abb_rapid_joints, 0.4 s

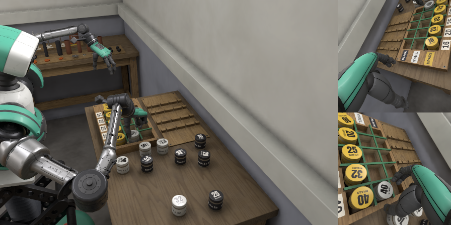R joints 73 46 -58 121 66 -74 22, 469 -50 950, 0 0 -100, 70 71 0, 57, tips 15 11 125, 23 83 125, 6 82 125, -10 41 64, -22 39 57. L joints 51 103 -30 108 124 -68 -36, 426 393 1040, -2 0 -100, -71 70 1, 93, tips 15 7 124, 24 -101 126, 7 -101 125, -10 -40 66, -21 -39 60. Torso joints 211. Base. Camera 280 -1004 1642, 29 79 -54, 94 -34 -1
T_ROB_R: MoveAbsJ [73.1,46.2,-58.3,120.6,66.5,-74.5,22.0], vmax, fine, tool0;
T_ROB_R: g_MoveTo 56.5;
T_ROB_R: Set_thumb [14.8,10.9,124.5];
T_ROB_R: Set_index [23.4,82.6,125.4];
T_ROB_R: Set_middle [6.4,82.3,125.5];
T_ROB_R: Set_ring [-10.0,40.5,63.6];
T_ROB_R: Set_little [-21.6,39.1,57.4];
T_ROB_L: MoveAbsJ [51.1,103.3,-30.3,107.8,124.4,-68.4,-35.8], vmax, fine, tool0;
T_ROB_L: g_MoveTo 93.3;
T_ROB_L: Set_thumb [14.8,7.3,124.3];
T_ROB_L: Set_index [24.1,-101.2,125.6];
T_ROB_L: Set_middle [6.5,-100.8,125.5];
T_ROB_L: Set_ring [-9.7,-40.2,66.0];
T_ROB_L: Set_little [-21.4,-38.7,59.6];
Set_torso [211.1];
Set_base [0.0,0.0,0.0];

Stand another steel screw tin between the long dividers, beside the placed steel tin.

T_ROB_R: MoveAbsJ [70.3,62.2,-52.7,119.6,79.6,-69.1,7.0], vmax, fine, tool0;
T_ROB_R: Set_thumb [14.7,11.5,124.5];
T_ROB_R: Set_index [23.3,82.7,125.5];
T_ROB_R: Set_middle [6.4,82.4,125.4];
T_ROB_R: Set_ring [-10.0,40.5,65.6];
T_ROB_R: Set_little [-21.6,39.1,59.4];
T_ROB_L: MoveAbsJ [51.1,103.3,-30.3,107.7,124.5,-68.4,-35.9], vmax, fine, tool0;
T_ROB_L: Set_thumb [14.9,7.4,123.9];
T_ROB_L: Set_index [24.1,-101.1,125.6];
T_ROB_L: Set_middle [6.4,-101.3,124.8];
T_ROB_L: Set_ring [-9.7,-40.3,65.7];
T_ROB_L: Set_little [-21.2,-38.6,59.7];
Set_base [0.0,-0.1,0.0];
